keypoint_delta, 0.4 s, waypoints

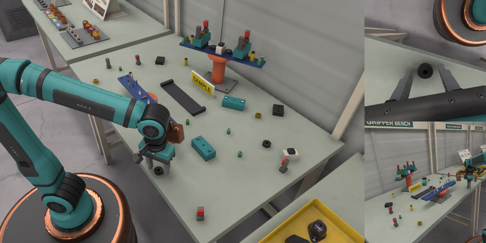R -83 766 598, 0 100 0, -90 0 43, 54. Base. Camera 787, 0 67 74, 100 0 0

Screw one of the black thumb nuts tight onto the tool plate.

R500505500499500500499500500 B500500500
